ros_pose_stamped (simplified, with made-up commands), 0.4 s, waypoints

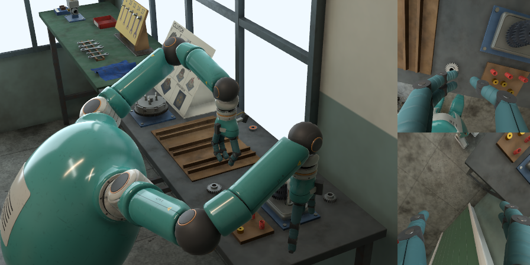R 430 -475 225, 1 1 -100, 65 76 1, 126, tips 0 -75 146, 12 74 147, -12 74 147. L 437 6 133, 0 1 -100, 29 -96 -1, 22, tips 0 20 146, 12 -19 146, -12 -19 146. Base. Camera -108 -1412 1070, 27 83 -49, 94 -33 -4
right_pose: {position: {x: 0.4297, y: -0.4751, z: 0.2250}, orientation: {x: 0.349, y: 0.937, z: 0.005, w: 0.001}}
right_gripper: {position: 0.1261}
right_thumb: {thumb_x: 0.0000, thumb_y: -0.0749, thumb_z: 0.1456}
right_index: {index_x: 0.0115, index_y: 0.0736, index_z: 0.1467}
right_middle: {middle_x: -0.0115, middle_y: 0.0736, middle_z: 0.1467}
left_pose: {position: {x: 0.4366, y: 0.0057, z: 0.1328}, orientation: {x: -0.990, y: -0.144, z: 0.002, w: 0.003}}
left_gripper: {position: 0.0220}
left_thumb: {thumb_x: 0.0000, thumb_y: 0.0202, thumb_z: 0.1458}
left_index: {index_x: 0.0115, index_y: -0.0185, index_z: 0.1464}
left_middle: {middle_x: -0.0115, middle_y: -0.0193, middle_z: 0.1464}
base: {forward: 0.0000, left: 0.0000, turn_left: 0.000}

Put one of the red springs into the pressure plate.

right_pose: {position: {x: 0.4297, y: -0.4751, z: 0.2250}, orientation: {x: 0.349, y: 0.937, z: 0.006, w: 0.001}}
left_pose: {position: {x: 0.4473, y: -0.0827, z: 0.0985}, orientation: {x: -0.992, y: -0.128, z: -0.001, w: -0.002}}
left_index: {index_x: 0.0115, index_y: -0.0182, index_z: 0.1463}
left_middle: {middle_x: -0.0115, middle_y: -0.0195, middle_z: 0.1464}
base: {forward: -0.0001, left: 0.0001, turn_left: 0.000}
